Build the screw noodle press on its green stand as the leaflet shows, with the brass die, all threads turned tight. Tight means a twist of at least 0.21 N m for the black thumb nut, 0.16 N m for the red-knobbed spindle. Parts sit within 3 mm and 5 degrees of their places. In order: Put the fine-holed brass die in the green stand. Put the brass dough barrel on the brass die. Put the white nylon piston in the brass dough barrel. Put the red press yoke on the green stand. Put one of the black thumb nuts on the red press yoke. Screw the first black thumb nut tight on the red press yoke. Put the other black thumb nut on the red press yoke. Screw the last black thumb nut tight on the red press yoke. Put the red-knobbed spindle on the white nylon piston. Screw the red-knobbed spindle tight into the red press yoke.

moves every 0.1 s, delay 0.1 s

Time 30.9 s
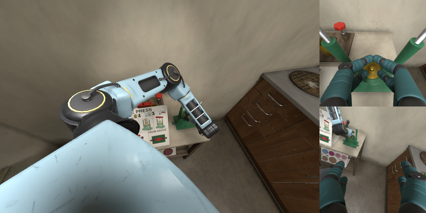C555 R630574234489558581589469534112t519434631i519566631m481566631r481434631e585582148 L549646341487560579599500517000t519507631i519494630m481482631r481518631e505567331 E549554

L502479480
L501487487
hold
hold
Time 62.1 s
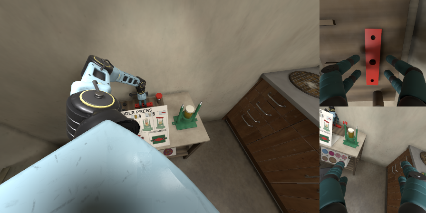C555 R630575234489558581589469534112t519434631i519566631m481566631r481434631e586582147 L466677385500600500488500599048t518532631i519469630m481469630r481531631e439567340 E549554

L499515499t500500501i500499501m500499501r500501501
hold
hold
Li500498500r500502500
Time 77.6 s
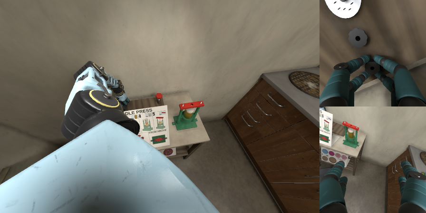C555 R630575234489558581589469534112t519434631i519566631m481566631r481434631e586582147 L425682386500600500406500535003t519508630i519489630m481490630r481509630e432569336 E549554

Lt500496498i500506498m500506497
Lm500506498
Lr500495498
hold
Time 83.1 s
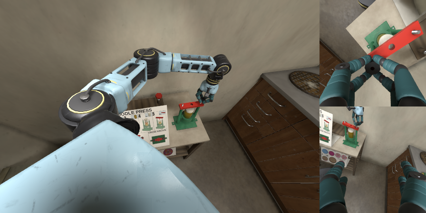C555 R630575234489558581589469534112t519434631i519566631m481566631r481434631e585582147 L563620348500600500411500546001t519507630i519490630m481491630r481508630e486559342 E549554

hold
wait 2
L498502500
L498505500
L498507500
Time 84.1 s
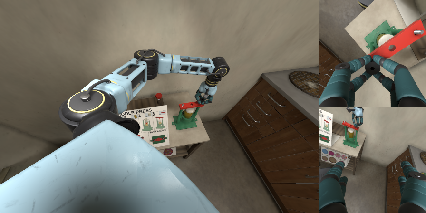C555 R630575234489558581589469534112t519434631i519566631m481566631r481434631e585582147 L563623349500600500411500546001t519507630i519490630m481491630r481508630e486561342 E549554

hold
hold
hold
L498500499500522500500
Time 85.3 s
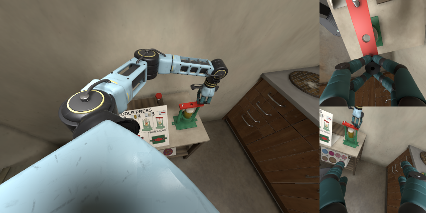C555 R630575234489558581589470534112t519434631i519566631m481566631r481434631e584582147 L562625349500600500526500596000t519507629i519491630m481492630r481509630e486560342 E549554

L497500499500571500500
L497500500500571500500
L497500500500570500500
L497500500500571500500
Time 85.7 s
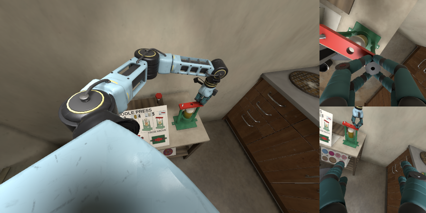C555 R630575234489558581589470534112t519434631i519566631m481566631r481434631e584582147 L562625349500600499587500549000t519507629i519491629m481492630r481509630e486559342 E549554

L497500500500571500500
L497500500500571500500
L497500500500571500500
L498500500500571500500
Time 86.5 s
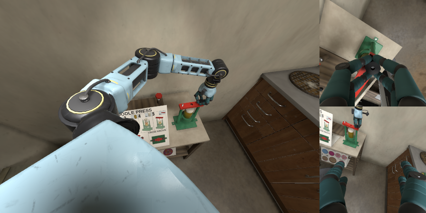C555 R630575234489558581589469534112t519434631i519566631m481566631r481434631e585582147 L563626349499600500547501412000t520507629i519491630m481493630r481509630e487559342 E549554

L497500500499570500500
L497500499499570500500e502495500
L497500499499571500500
L498500500500571500500
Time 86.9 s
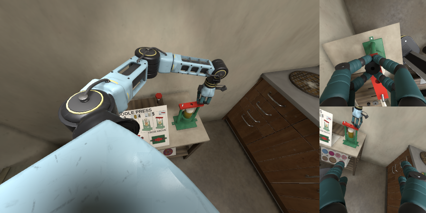C555 R630575234489558581589470534112t519434631i519566631m481566631r481434631e584582147 L562626349500600500471500404000t520507629i519490630m481492630r481508630e487558342 E549554

L498500500500571500500
L498500500500571500500
L498500500500567500500
L498500500500548500500
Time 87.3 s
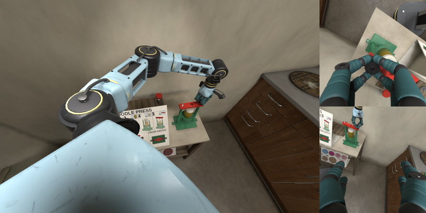C555 R630575234489558581589469534112t519434631i519566631m481566631r481434631e585582147 L563626349500600501411500454000t520506629i519490630m481492630r481508630e487557343 E549554

L498500499500527500500
hold
hold
hold
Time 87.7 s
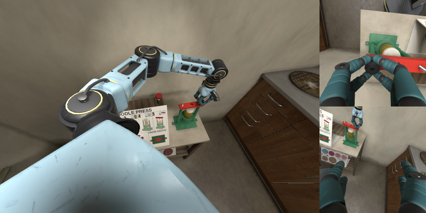C555 R630575234489558581589469534112t519434631i519566631m481566631r481434631e585582147 L563626349500600501403500476000t520506629i519490630m481492630r481508630e487557342 E549554

hold
Lt499499500i500503499m500503499r500496499
Lt499506501i500497500m500496500r500504500
Lt499514502i500490501m500488501r500512501
Lt499516501i500488501m500486501r500515501
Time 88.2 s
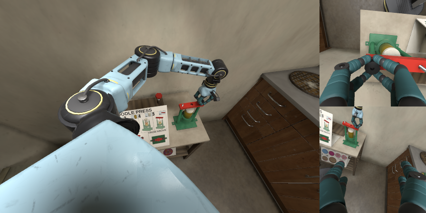C555 R630575234489558581589469534112t519434631i519566631m481566631r481434631e585582147 L562626349500600501403500476009t519512630i519487630m481489630r481512630e487557342 E549554

Lt500512501i500488501m500486501r500513501
Lt500505500r500507500
Li500497500m500497500r500502500
hold
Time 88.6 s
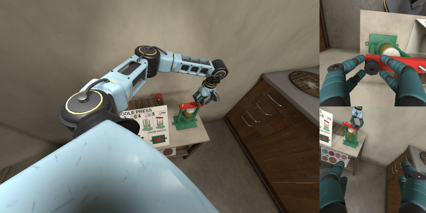C555 R630575234489558581589469534112t519434631i519566631m481566631r481434631e585582147 L563626348500600501403500476031t519523631i519477631m481476631r481523631e487557343 E549554

Li500501500m500501500
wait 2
L498499500500478500500
L498500500500455500500
L498500500500437500500
L499500500500431500500
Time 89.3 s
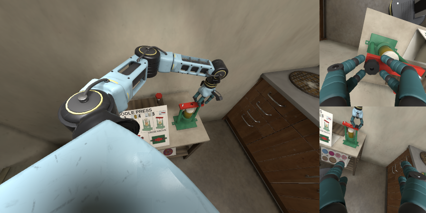C555 R630575234489558581589469534112t519434631i519566631m481566631r481434631e585582147 L562626349500600500419500441030t519523631i519477631m481477631r481523631e487558342 E549554

L499499500500430499500
L499499500500429499500
L498499500500429500500
L498499500500429500500
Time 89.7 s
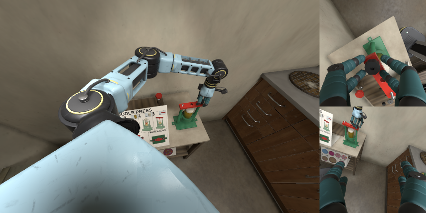C555 R630575234489558581589469534112t519434631i519566631m481566631r481434631e585582147 L562626349500600500486500401030t519523631i519477631m481477631r481523631e487558342 E549554

L499500500500429500500
L499500500500429500500
L499500500500429500500e501500499
L498500500500428500500
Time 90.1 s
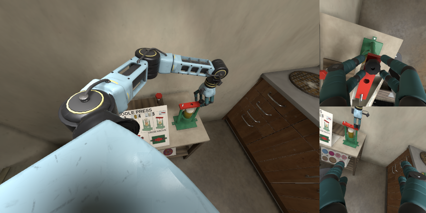C555 R630575234489558581589469534112t519434631i519566631m481566631r481434631e585582147 L563626349499600499561500421030t519523631i519477631m481477631r481523631e487559342 E549554

L498499500501428500500
L498500500501429500500
L499499500500429500500
L499499500500429500500
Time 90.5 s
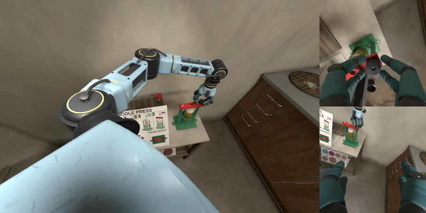C555 R630575234489558581589469534112t519434631i519566631m481566631r481434631e585582147 L563626349500600500599500490030t519523631i519477631m481477631r481523631e487560342 E549554

L499499500500429500500
L499500500500429500500
L498500499500429500500e501499500
L498500499500428500500
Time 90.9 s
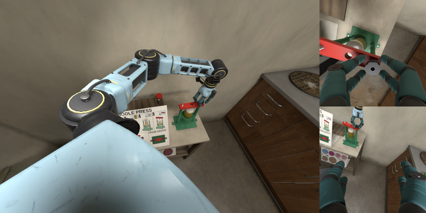C555 R630575234489558581589469534112t519434631i519566631m481566631r481434631e585582147 L563626349500600500576500565030t519523631i519477631m481477631r481523631e487560342 E549554

L498499500500428500500
L499499500500429500500
L499499500500429500500
L499500500500429500500
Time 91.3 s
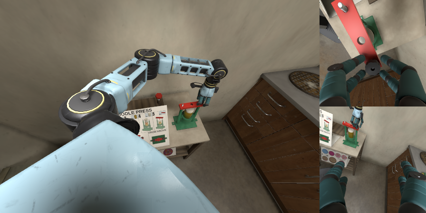C555 R630575234489558581589469534112t519434631i519566631m481566631r481434631e585582147 L563626349500600500506500600030t519523631i519477631m481477631r481523631e487560342 E549554

L499500500500429500500
L498500500500429500500
L498499500500429500500
L498499500500432500500
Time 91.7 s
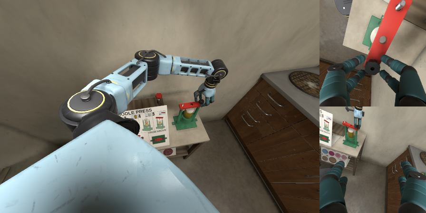C555 R630575234489558581589469534112t519434631i519566631m481566631r481434631e585582147 L563626349500600500432500573030t519523631i519477631m481477631r481523631e487561342 E549554

L499499500500451499500
L499500500500473499500
hold
L498500499500497500500
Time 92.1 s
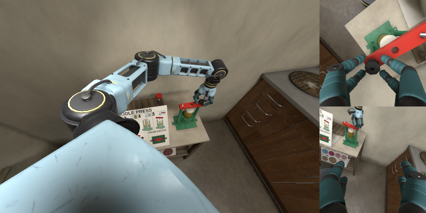C555 R630575234489558581589469534112t519434631i519566631m481566631r481434631e585582147 L563626349500600500408500538030t519523631i519477631m481477631r481523631e486562342 E549554

hold
hold
L499499500
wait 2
Lt500489500i500511500m500511500r500489500
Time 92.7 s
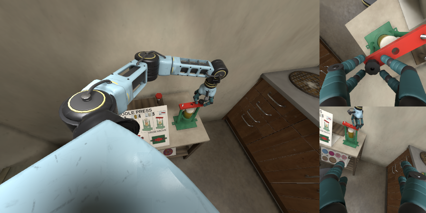C555 R630575234489558581589469534112t519434631i519566631m481566631r481434631e585582147 L563626349500600500407500538030t519523631i519477631m481477631r481523631e486562342 E549554

L498500500500501500500t500495499i500508498m500509498r500492498
L498500500500502500500t500497500i500503500m500504500r500497500
Lt500496500i500504500m500504500r500496500
L498499500500502500500t500496501i500502501r500498501
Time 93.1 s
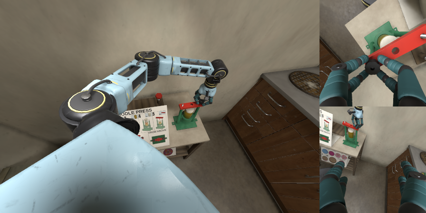C555 R630575234489558581589469534112t519434631i519566631m481566631r481434631e585582147 L563626349500600500408500539018t519517631i519484630m481484630r481516630e486562342 E549554

L499499500500505500500t500496501i500503501m500504501r500497501
L499499500500524500500t500496498i500507498m500507498r500494498
L499500500500544500500t500489494i500518492m500517492r500483492
L498500500500561500500t500492497i500512496m500511496r500489496
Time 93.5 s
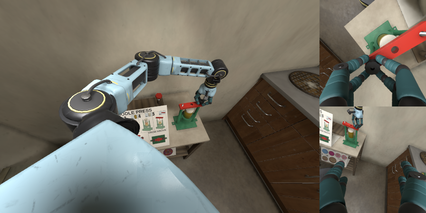C555 R630575234489558581589469534112t519434631i519566631m481566631r481434631e585582148 L563626349500600500414500551008t519512630i519487631m481489630r481512630e487562342 E549554

L498499500500568500500t500495499i500507497m500507497r500494498
L498498500500570500500t499495499i500508497m500508497r500493498
L498499500500571500500t499496499i500508497m500507497r500494498
L498499500500571500500t499497499i500506498m500505498r500496499
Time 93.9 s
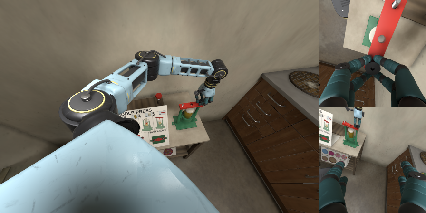C555 R630575234489558581589470534112t519434631i519566631m481566631r481434631e585582147 L563626349500600500472500596003t519509630i519490630m481492630r481508629e486561342 E549554

L498499500500571500500t500499500i500504499m500503499r500498500e502495500
L498499500500571500500t499500500i500503500m500501500r500499500
L498499500500571500500i500502500m500501500r500499500
L498499500500571500500t499501500m500500499r500500501
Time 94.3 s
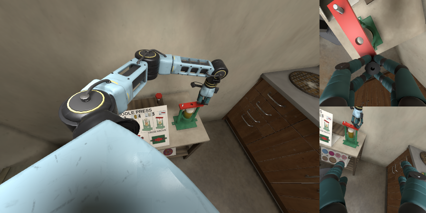C555 R630575234489558581589469534112t519434631i519566631m481566631r481434631e585582148 L563626349500600500550500587004t519510630i519489631m481491630r481509630e487560342 E549554

L498499500500571500500i500501499m500499500r500501500
L498499500500571500500r500501500
L498499500500571500500i500500499
L498499500500571500500i500500501
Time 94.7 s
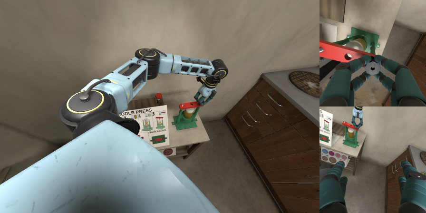C555 R630575234489558581589469534112t519434631i519566631m481566631r481434631e585582148 L563626349500600500597500524005t519511630i519489630m481490630r481510630e487559342 E549554

L498499500500571500500
L498499500500571500500i500501500
L498500500499571500500
L499500500499571500500i500500499
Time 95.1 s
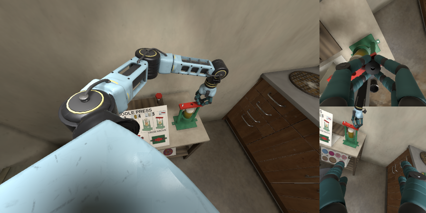C555 R630575234489558581589469534112t519434631i519566631m481566631r481434631e585582147 L563626349499600500585501447005t519511630i519489631m481490630r481510630e487559342 E549554

L499499500499571500500r500501501
L499499500500571499500m500499500
L498499500500571499500
L498499500500571499500
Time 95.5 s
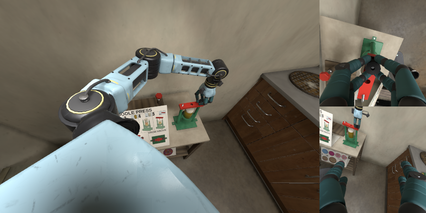C555 R630575234489558581589469534112t519434631i519566631m481566631r481434631e585582147 L563626349499600500521500402006t519511630i519489630m481490630r481511631e487559342 E549554

L498499500500571500500
L498499500500571500500i500501500r500499499
L498499500500571500500e502495500
L498499500500571500500
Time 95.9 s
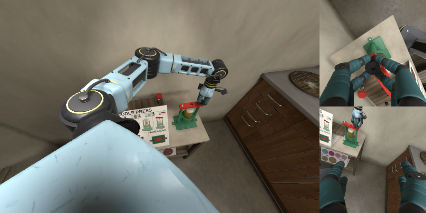C555 R630575234489558581589469534112t519434631i519566631m481566631r481434631e585582147 L563626349500600500444500417006t519511630i519489630m481490630r481511631e487558342 E549554

L498499500500567500500m500501500
L498499500500549500500i500502500
Lr500499500
hold
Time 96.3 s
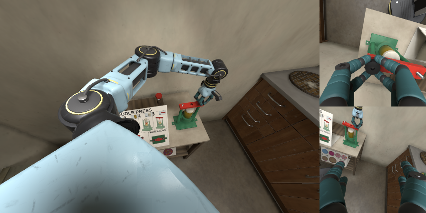C555 R630575234489558581589470534112t519434631i519566631m481566631r481434631e585582147 L563626349500600500404500471006t519511630i519489631m481490630r481511630e487557343 E549554

L498499500500503500500i500501499
hold
Lm500500501r500501500
Li500501500
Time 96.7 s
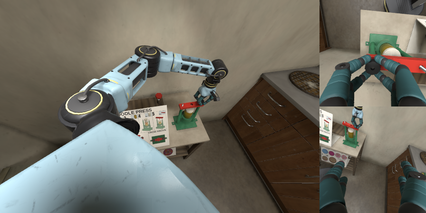C555 R630575234489558581589469534112t519434631i519566631m481566631r481434631e585582147 L563626349500600500403500476006t519511630i519489631m481490631r481511631e487557343 E549554

Lt500502500i500499500m500499500
Lt500506501i500495501m500494500r500505501
Lt500510501i500490501m500489500r500510501
Lt500510500i500489500m500488500r500511500
Lt500507500m500491500
Lm500496500
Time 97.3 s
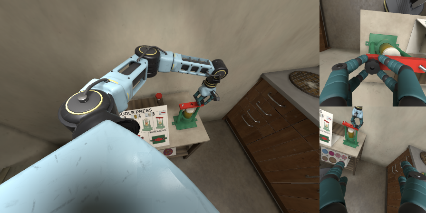C555 R630575234489558581589469534112t519434631i519566631m481566631r481434631e585582147 L563626349500600500403500476025t519521631i519479631m481479631r481520631e487557343 E549554

hold
hold
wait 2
L499500500500478500500
L499500500500455500500
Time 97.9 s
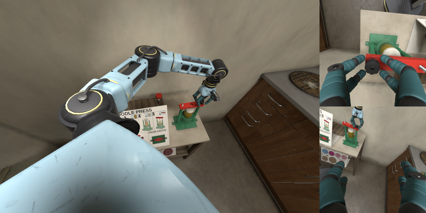C555 R630575234489558581589469534112t519434631i519566631m481566631r481434631e585582147 L563626349500600500403500475030t519523631i519477631m481477631r481523631e487557342 E549554

L499499500500437500500
L499499500500431500500
L498499500500429500500
L498500500500429500500
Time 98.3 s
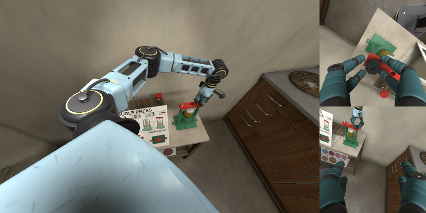C555 R630575234489558581589469534112t519434631i519566631m481566631r481434631e585582147 L563626349500600500440500420030t519523631i519477631m481477631r481523631e487558342 E549554

L498500500500429500500
L498500500500429500500
L499499500501429500500
L499499500501428500500
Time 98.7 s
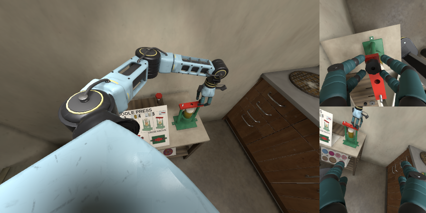C555 R630575234489558581589469534112t519434631i519566631m481566631r481434631e585582147 L563626349499600500516500401030t519523631i519477631m481477631r481523631e487559342 E549554

L499499499501428500500
L498500499500428499500e500500500
L498500499500429499500
L498500500500429500500
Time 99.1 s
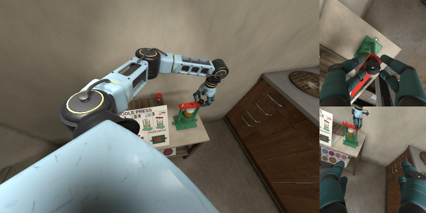C555 R630575234489558581589469534112t519434631i519566631m481566631r481434631e585582147 L563626349500600500583500444030t519523631i519477631m481477631r481523631e487559342 E549554

L498500500500429500500
L499499500500429500500
L499499500500428500500
L499499500500428500500
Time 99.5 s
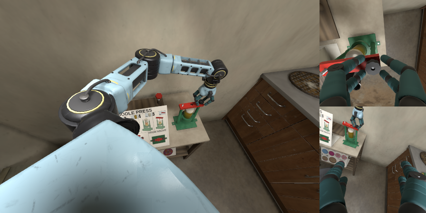C555 R630575234489558581589469534112t519434631i519566631m481566631r481434631e585582147 L563626349500600500598500520030t519523631i519477631m481477631r481523631e487560342 E549554

L498499500500428500500
L498500500500429500500
L498500499500429500500
L498500499500429500500e502499500
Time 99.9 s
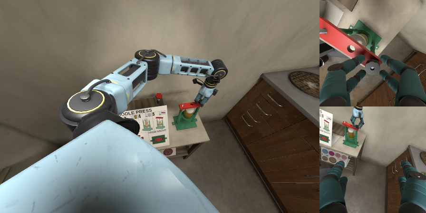C555 R630575234489558581589469534112t519434631i519566631m481566631r481434631e585582147 L563626349500600500552500585030t519523631i519477631m481477631r481523631e487561342 E549554

L498499500500429500500
L499499500500429500500
L499499500500428500500
L499500500500428500500
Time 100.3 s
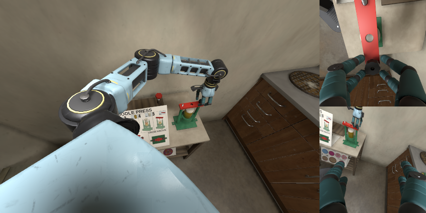C555 R630575234489558581589469534112t519434631i519566631m481566631r481434631e585582147 L563626349500600500475500597030t519523631i519477631m481477631r481523631e487560342 E549554

L498500500500428500500
L498500500500433500500
L498499500500451499500
hold
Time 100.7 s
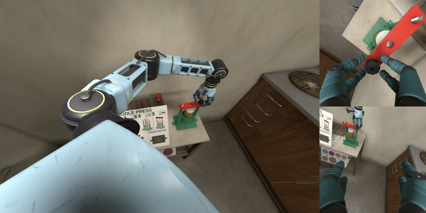C555 R630575234489558581589469534112t519434631i519566631m481566631r481434631e585582147 L563626349500600500414499551030t519523631i519477631m481477631r481523631e487561342 E549554

hold
hold
hold
hold
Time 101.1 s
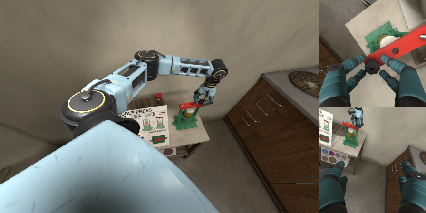C555 R630575234489558581589469534112t519434631i519566631m481566631r481434631e585582147 L563626349500600501407500537030t519523631i519477631m481477631r481523631e486561342 E549554

Lt500489500i500511500m500511500r500489500
L499500499500501500500t500494499i500508498m500509498r500492498
Lt500496500i500503500m500504500r500497500
L499500500500502500500t500496500i500504500m500504500r500496500
Li500503501r500497501
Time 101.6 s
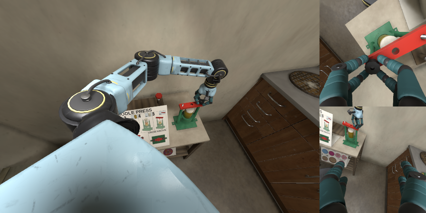C555 R630575234489558581589469534112t519434631i519566631m481566631r481434631e585582147 L563626349500600501407500538017t519517631i519483630m481484630r481516630e486561342 E549554

L498499500500506500500t500496500
L498499500500524500500t500496498i500506498m500507498r500494498
L498499500500545500500t500493497i500511496m500510496r500490496
L499499500500560500500t500494498i500509497r500492497
